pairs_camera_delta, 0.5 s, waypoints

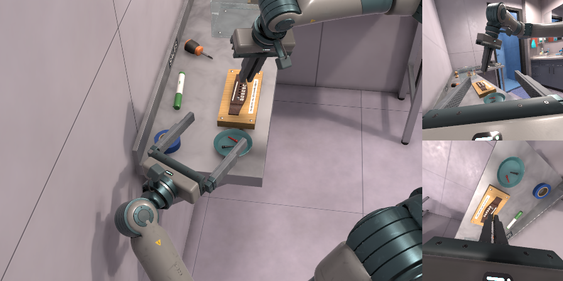R 83 -153 1374, -20 40 89, -97 7 -24, 6. L 8 -18 1251, 59 -65 48, 80 41 -43, 128. Camera 1014, -4 -69 -72

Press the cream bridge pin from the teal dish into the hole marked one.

R: position x=+1 y=-16 z=+63 rotation rx=+22.5 ry=-10.8 rz=-6.3 grip=-6 | L: position x=+0 y=+0 z=+0 rotation rx=-0.1 ry=-0.1 rz=-0.4
